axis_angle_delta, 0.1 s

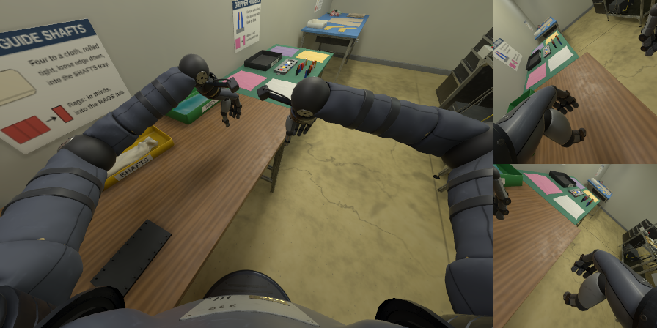R 551 -125 1002, 2 6 -100, 93 -36 0, 44, tips 15 18 124, 21 77 125, 4 77 125, -13 77 122, -28 79 110. L 642 72 1002, -4 -6 -100, -88 47 0, 44, tips 14 -17 124, 21 -76 125, 4 -77 125, -13 -77 122, -27 -79 110. Base. Head 2 50. Camera 127 3 1362, 64 2 -77, 3 -100 0

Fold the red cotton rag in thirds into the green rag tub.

right position: 0.0 0.1 0.0; gripper: 4.4; thumb: 0.0 0.0 0.0; index: 0.0 0.0 0.0; middle: 0.0 0.0 0.0; ring: 0.0 0.0 0.0; little: 0.0 0.0 0.0
left position: 0.0 0.0 0.0; gripper: 4.4; thumb: 0.0 0.0 0.0; index: 0.0 0.0 0.0; middle: 0.0 0.0 0.0; ring: 0.0 0.0 0.0; little: 0.0 0.0 0.0
base: -0.7 0.0 6.9
